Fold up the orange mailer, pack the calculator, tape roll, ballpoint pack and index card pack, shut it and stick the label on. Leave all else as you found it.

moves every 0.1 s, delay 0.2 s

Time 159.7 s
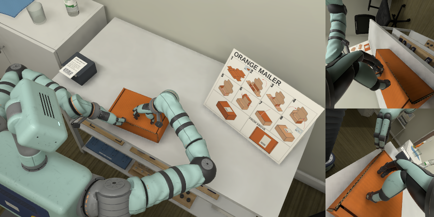C556 R482789429500600501409500541054t513506604i519573605m503572605e532747354 L454781425526581553410500544033t512484604i518438605m503438605e360745451

R499500499
Ri499500500
Ri499500500
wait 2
R513485498t500505501i500497500m500497501 L486489510509506506500
R527472499t500506501i500491500m500491501 L470481522518512511500
R538474506t500506500i500490500m500490500 L457486531523515515500
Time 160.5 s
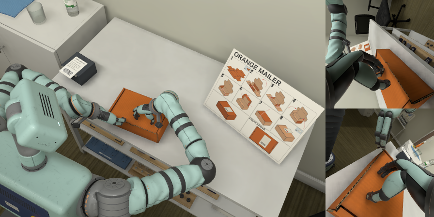C556 R482790429500600501409500541054t513506604i518572605m503572605e532747354 L454781425526581553410500544033t512484604i518438605m503438605e360745451

R544483514t500504500i500495500m500494500 L447496536526517517500
R541490522t500504500i500497500m500497500 L442504538528518518500
R532494526t500504500 L441508538528518518500
R517496517t500504500m500499500 L441511537527517518500
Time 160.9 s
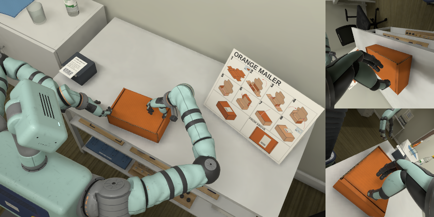C556 R500780433500600501409499541039t513512605i518564605m503563605e534741355 L434776441525562574428461557033t512484604i518438605m503438605e338726450

R505497505500500499500t500505499i500495499m500497499 L441513536527517518500
Rt500502500i500499500m500499500 L441515535528518518500
L441517535529518518500
Rm500501500 L442519537528517518500
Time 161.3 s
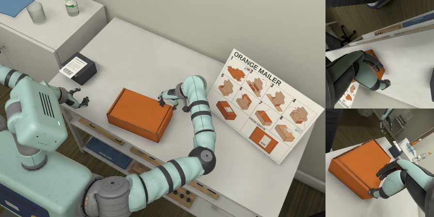C556 R507779439499600500409500541034t513516605i518562605m503562605e532740359 L412780456533539586454427551033t512484604i518438605m503438605e321721442

Ri500501500 L445520538527516517500
L454520537525515516500
R500499499 L466519532521513514500e497504497
L481511519512508508500e500504501
